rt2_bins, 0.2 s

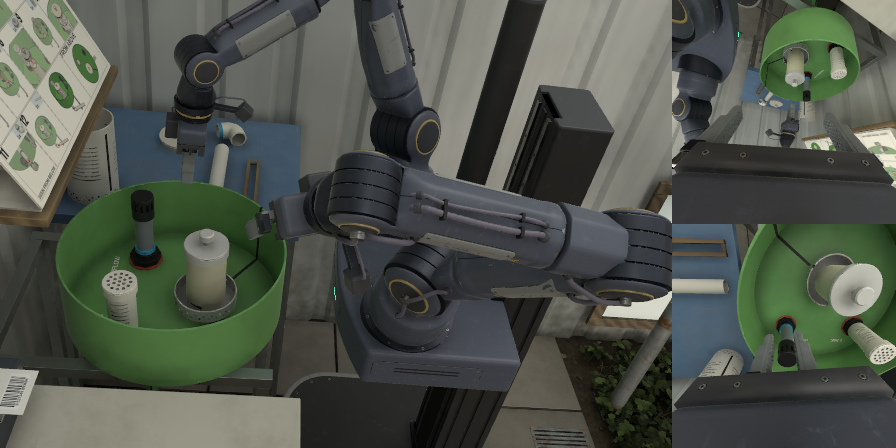R 469 -72 998, 9 1 -100, -12 99 0, 26. L 274 272 1182, 26 -63 -73, 93 38 0, 110. Base. Camera 307 965 1749, -9 -77 -63, -99 1 13

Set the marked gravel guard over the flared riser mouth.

0 139 92 127 129 121 110 195 128 128 128 128 128 128 0 128 128 128
